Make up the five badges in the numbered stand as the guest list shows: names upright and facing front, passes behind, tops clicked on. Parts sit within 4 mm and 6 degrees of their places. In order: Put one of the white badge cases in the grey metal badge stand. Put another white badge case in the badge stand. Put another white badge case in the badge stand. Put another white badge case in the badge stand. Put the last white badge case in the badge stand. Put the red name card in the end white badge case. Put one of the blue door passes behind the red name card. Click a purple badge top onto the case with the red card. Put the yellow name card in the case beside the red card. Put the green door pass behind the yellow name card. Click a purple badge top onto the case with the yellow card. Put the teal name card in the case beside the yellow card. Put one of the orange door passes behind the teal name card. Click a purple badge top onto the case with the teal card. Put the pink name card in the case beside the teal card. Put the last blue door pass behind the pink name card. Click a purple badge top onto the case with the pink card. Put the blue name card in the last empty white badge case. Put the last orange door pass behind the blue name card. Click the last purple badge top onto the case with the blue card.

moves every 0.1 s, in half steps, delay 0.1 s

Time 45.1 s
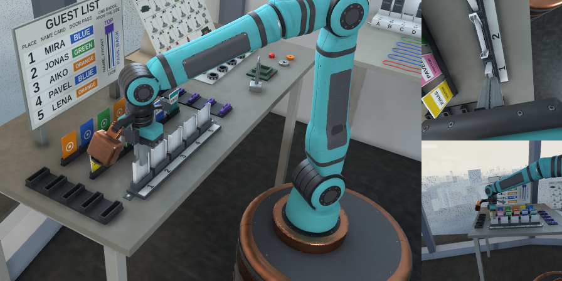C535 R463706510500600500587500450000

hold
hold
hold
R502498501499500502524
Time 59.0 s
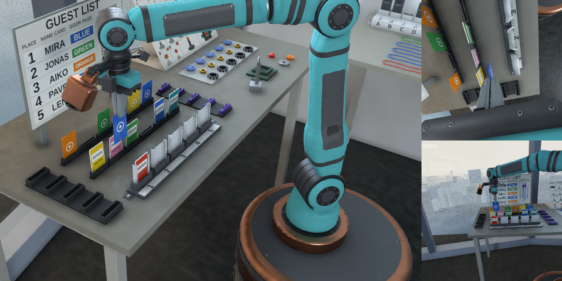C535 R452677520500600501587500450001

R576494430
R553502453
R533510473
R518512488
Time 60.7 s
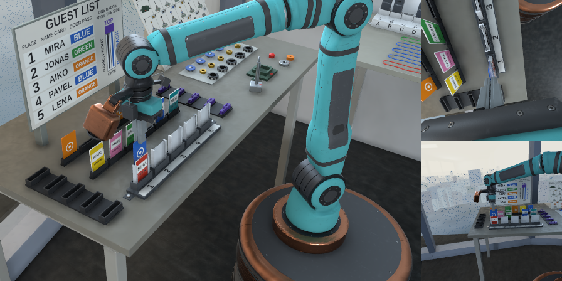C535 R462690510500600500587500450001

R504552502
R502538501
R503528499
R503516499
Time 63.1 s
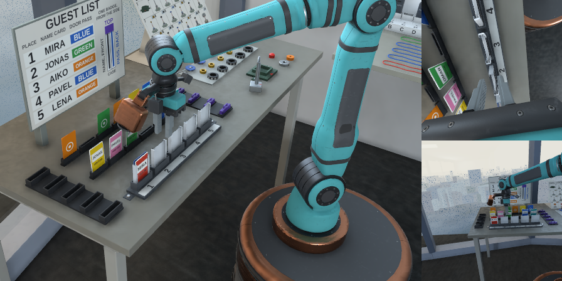C535 R478697537500600500587500450024

R585502635
R585502635
R586502633
R585504635
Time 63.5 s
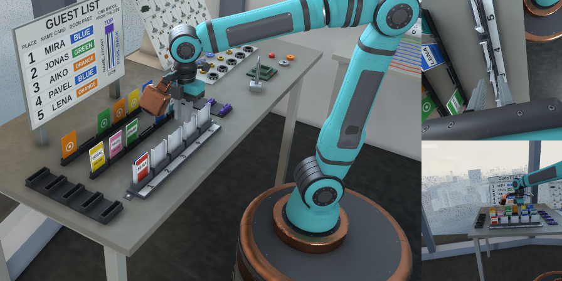C535 R491697558500600499587500450024

R585504635
R583504634
R584508632
R584514632
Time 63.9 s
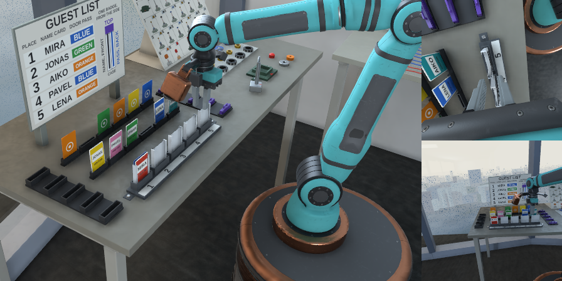C535 R503698579500600499587500450024

R581530629
R578546626
R572558616
R566562605
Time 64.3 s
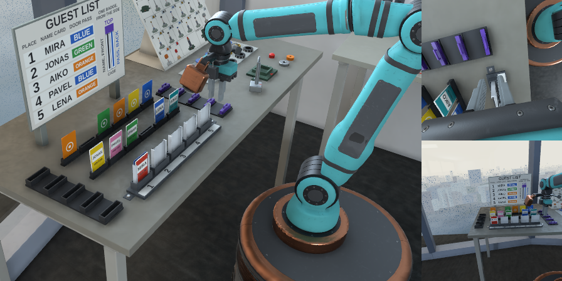C535 R515704598500600499587500450024

R551556579
R535544555
R520528530
hold
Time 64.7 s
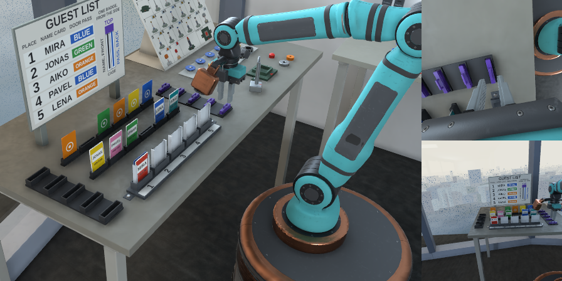C535 R521712609500600500587500450024

hold
R504500502
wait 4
R501500498
hold
hold
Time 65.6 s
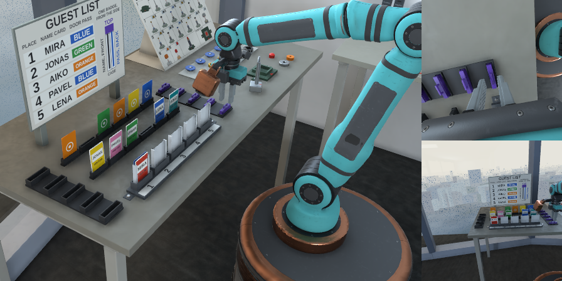C535 R522713610500600500587500450024

R501506498
R501516498
R501530498
R501540498
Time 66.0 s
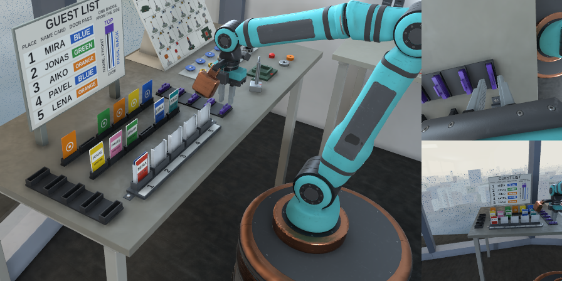C535 R522715609500600500587500450024

R503538499
R502530501
hold
hold
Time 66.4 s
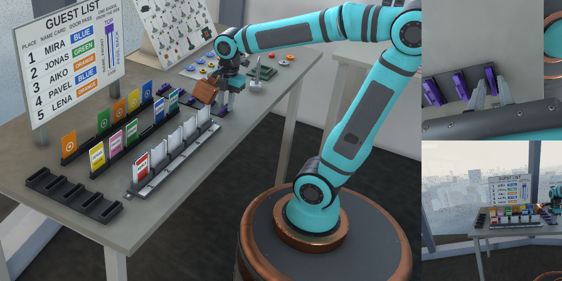C535 R522721610500600500587500450024

hold
R501498498499500502476
hold
hold
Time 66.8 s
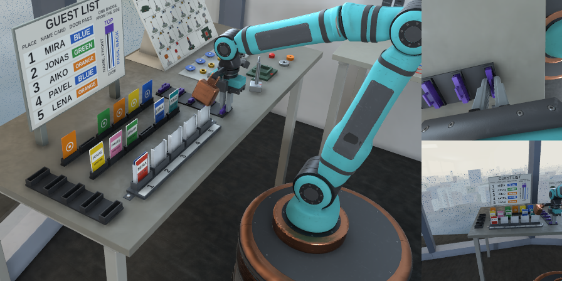C535 R522721609500600500587500450009

R503498499500500500500
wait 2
R500488500
R501472498
R498450495
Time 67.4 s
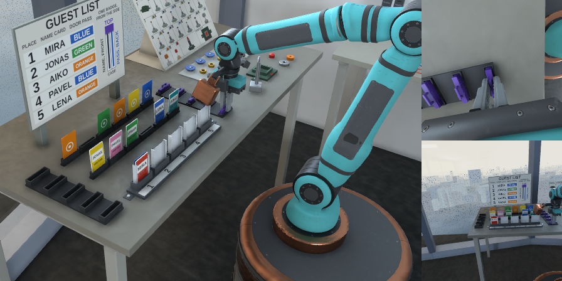C535 R522720609500600500587500450009

R493430486
R479412463
R464402438
R449406412
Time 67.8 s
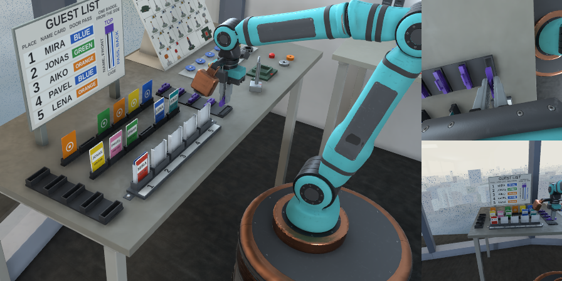C535 R519708605500600500587500450009

R439418395
R431440383
R426462374
R424480369
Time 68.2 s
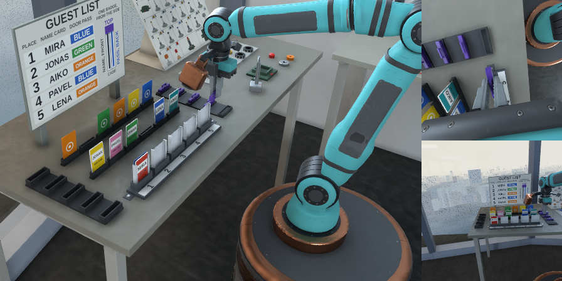C535 R509697589500600501587500450009

R421488365
R422492364
R422494364
R422496364
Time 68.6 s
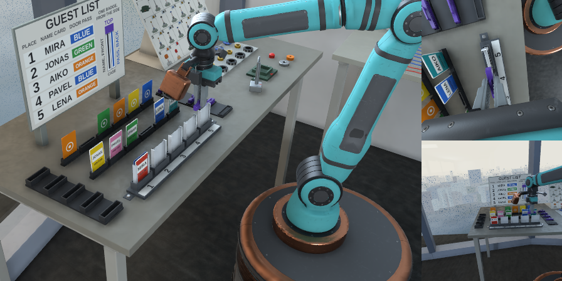C535 R497696568500600501587500450009

R419496365
R419496365
R419494365
R421494365
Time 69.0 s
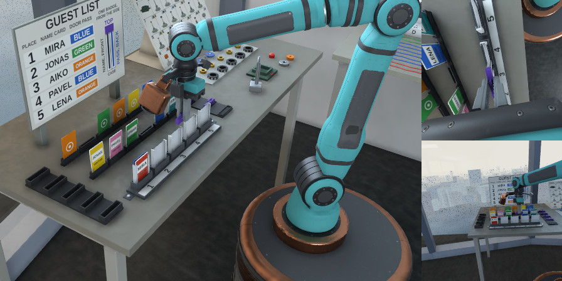C535 R485695547500600501587500450009

R421494365
R421496365
R423496366
R427498372
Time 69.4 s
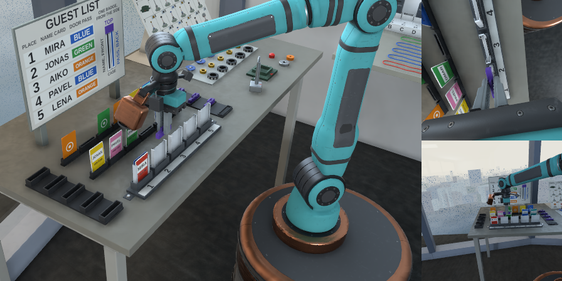C535 R473694527500600501587500450009

R432502385
R449508412
R466512442
R483510469
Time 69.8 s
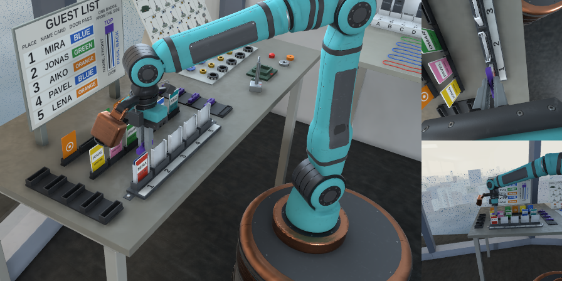C535 R464695511500600500587500450009

hold
hold
hold
hold
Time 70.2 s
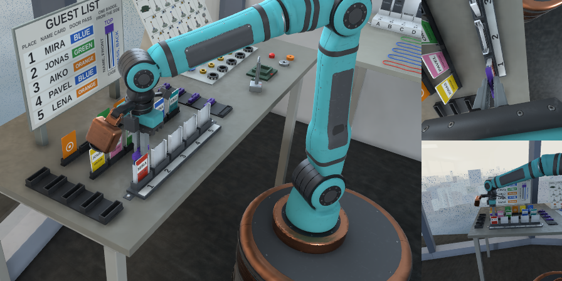C535 R463696509500600500587500450009

hold
R502502501
R504506502
R504510502
R504514502
R502514501
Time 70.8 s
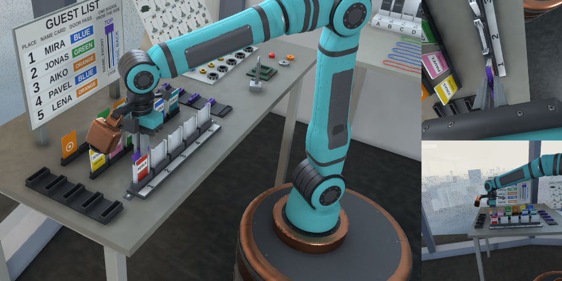C535 R463698510500600500587500450009

R502518501
R502520501
R502524501
R502522501
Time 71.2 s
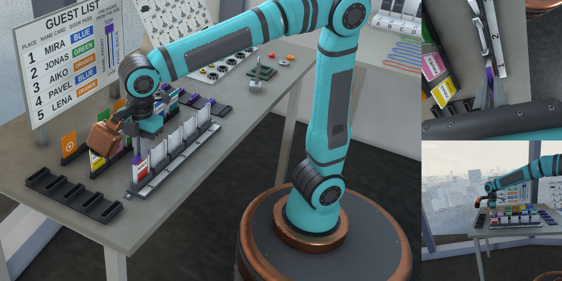C535 R463700510500600500587500450009

R502524501
R502526501
R502524501
R502514501
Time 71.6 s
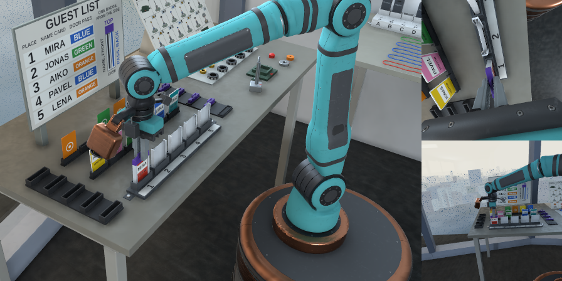C535 R463701510500600500587500450009

R502502501
R502488501
R502474501
R504472502
hold
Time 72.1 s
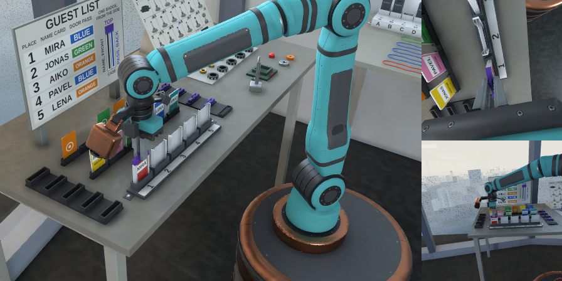C535 R462699510501600500587500450009

hold
hold
hold
hold
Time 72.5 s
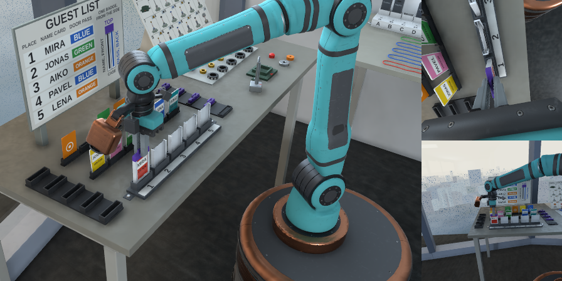C535 R463698510500600500587500450009

hold
R502496501
R502494501
hold
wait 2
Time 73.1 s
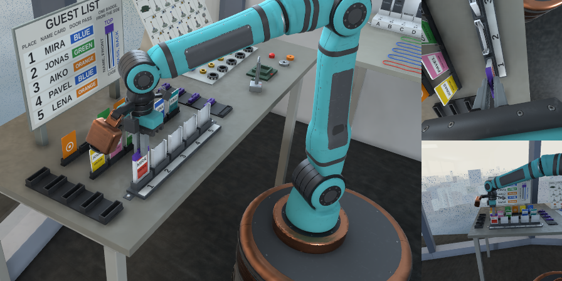C535 R463697510500600500587500450009

hold
R504508502
R504516502
R504518502
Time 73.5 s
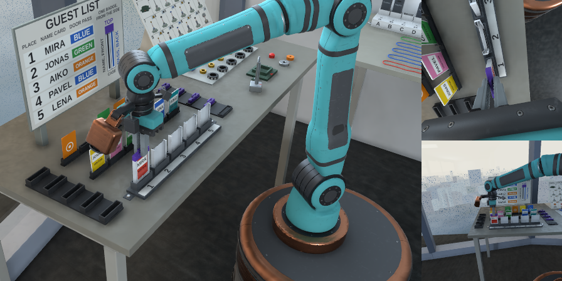C535 R463698510500600500587500450009

R502514501
hold
hold
hold
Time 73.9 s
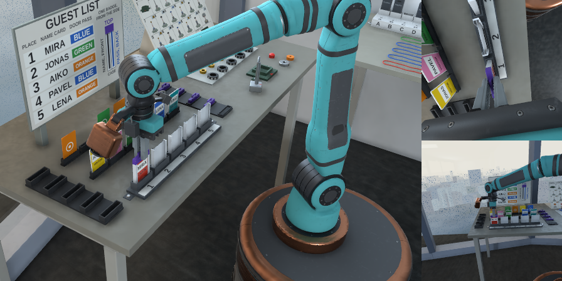C535 R463700510500600500587500450009

hold
R502498501500500500515
hold
hold
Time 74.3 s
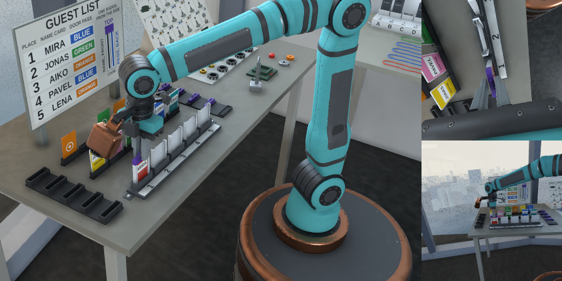C535 R463700510500600500587500450024

hold
hold
hold
R504474502
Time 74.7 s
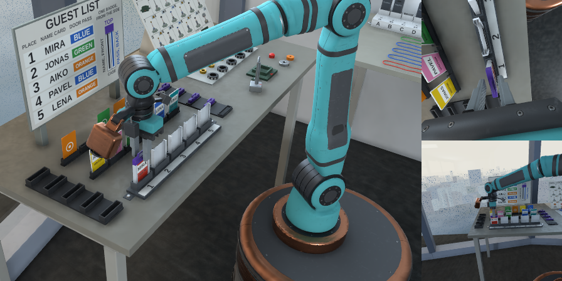C535 R463700510500600500587500450024

R502452501
R491440505
R473448512
R442470523
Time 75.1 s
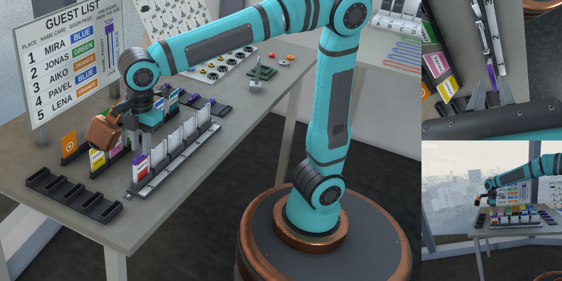C535 R461693510500600500587500450024

R416492533
R395508542
R386516546
R391522546
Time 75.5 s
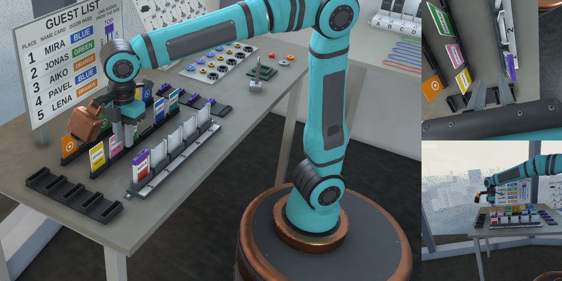C535 R447693516500600500587499450024

R404522541
R428522530
R454516519
R476512511
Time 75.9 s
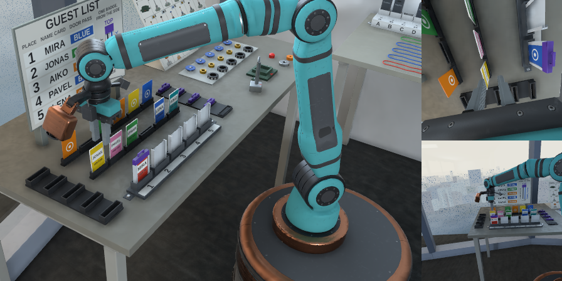C535 R433697521501600500587499450024

hold
hold
R502498501
hold
hold
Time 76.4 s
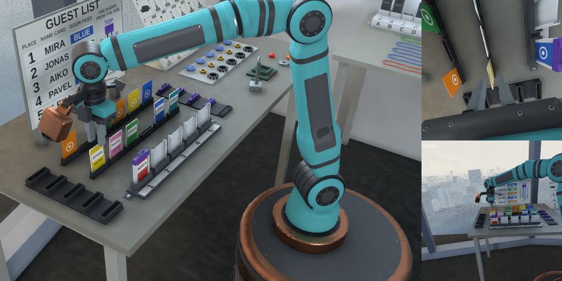C535 R432698521500600500587500450024

R502508501
R502518501
R502526501
R504526502
R504518502
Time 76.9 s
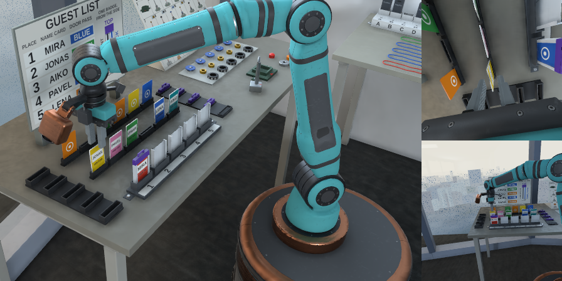C535 R432701521500600500587500450024

hold
hold
R502498501500500500476
hold
